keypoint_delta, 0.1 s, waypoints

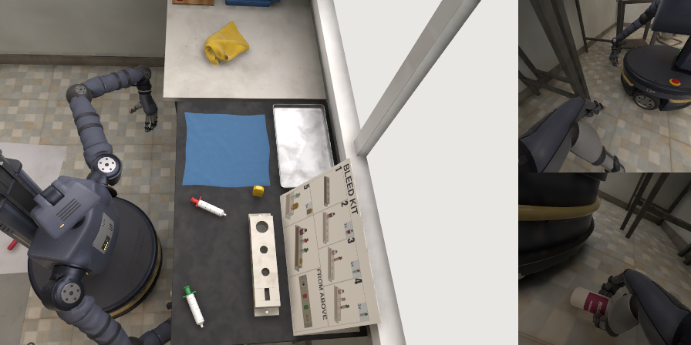R -144 1935 320, -26 96 0, 0 0 100, 30, tips 15 22 124, 24 67 125, 6 67 125, -10 41 57, -22 41 52. L -386 1601 1038, -45 85 -26, -69 -15 70, 96, tips 15 12 123, 21 -106 124, 4 -106 125, -13 -107 122, -28 -104 102. Base. Camera 1995, 10 89 44, 99 -11 0

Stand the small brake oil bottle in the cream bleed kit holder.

R480493491523506514523506485t502520495i499489497m500490497r500500500l500500500 L500500500 B500500500
